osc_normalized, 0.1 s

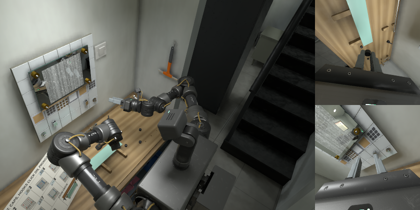R 578 -216 391, 96 26 -8, 17 -82 -54, 37. L 471 -93 219, 32 -38 -87, 75 -46 48, 17. Base. Camera -57 506 1315, 31 -64 -70, -84 -54 12

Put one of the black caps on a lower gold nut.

[0.000, 0.000, 0.000, 0.000, 0.000, 0.000, 0.33, 0.085, 0.079, 0.104, -0.012, -0.111, -0.006, 0.83, 0.000, 0.000, 0.000]
